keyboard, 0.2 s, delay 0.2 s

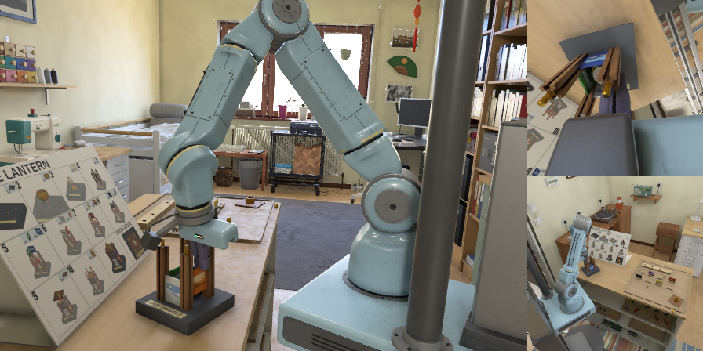R -101 313 741, 11 98 16, 84 0 -54, 2. Base. Camera 413, 1 19 98, 100 -4 0

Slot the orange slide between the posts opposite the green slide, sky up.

> f3 x2
